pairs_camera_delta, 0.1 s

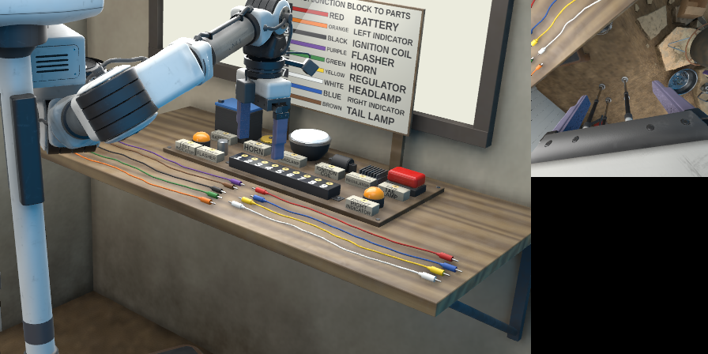R -10 -63 1468, -5 93 36, 51 34 -79, 110. Base. Camera 727, 5 -93 -36

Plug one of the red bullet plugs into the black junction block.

position x=-1 y=-1 z=+0 rotation rx=+0.0 ry=+0.0 rz=-0.1 | base forward=+22 left=-10 turn_left=+0.0
